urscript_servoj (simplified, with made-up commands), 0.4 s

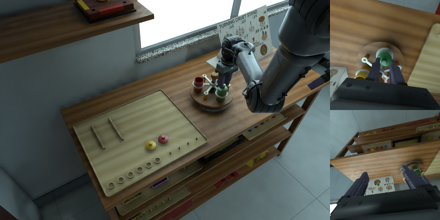R joints -35 19 -16 135 -12 -71 17, 287 -158 272, 40 14 -91, -34 94 0, 94. L joints 10 -4 -14 77 24 -87 9, 480 161 157, 0 0 -100, -33 95 0, 28. Torso joints 696. Base. Camera -324 625 923, 67 -15 -73, -22 -98 0
right: servoj([-0.6050, 0.3307, -0.2738, 2.3515, -0.2038, -1.2376, 0.2993])
right: rq_move(0)
left: servoj([0.1809, -0.0648, -0.2391, 1.3386, 0.4249, -1.5251, 0.1548])
left: rq_move(179)
set_torso([0.696])
set_base([0.000, 0.000, 0.0000])

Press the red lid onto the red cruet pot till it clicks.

right: servoj([-0.6050, 0.3298, -0.2727, 2.3510, -0.2050, -1.2375, 0.2989])
left: servoj([0.0852, -0.0136, -0.1493, 1.4865, 0.4892, -1.5697, 0.1857])
left: rq_move(166)
set_base([0.000, 0.000, 0.0002])
